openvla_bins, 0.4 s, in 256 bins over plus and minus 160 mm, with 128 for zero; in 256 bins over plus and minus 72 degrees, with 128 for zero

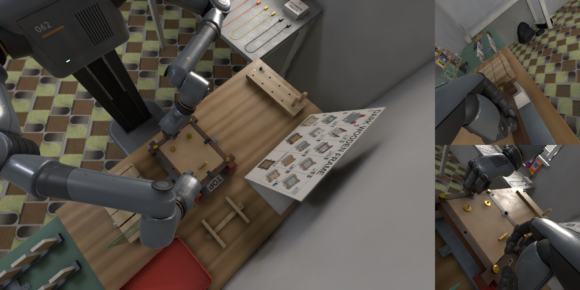R -97 142 655, -3 34 94, 47 -83 31, 9, tips 17 28 108, 25 64 109, 6 44 75, -13 40 66. L -170 -51 777, -10 34 93, 70 -64 31, 1, tips 17 -37 123, 24 -55 125, 6 -53 124, -14 -43 57. Base. Camera 805, 4 -34 -94

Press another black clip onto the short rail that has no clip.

128 128 128 128 128 128 23 128 128 128 128 128 128 128 128 128 128 128 128 128 130 135 128 128 128 0 128 128 128 128 128 128 128 128 128 128 128 128 128 128 128
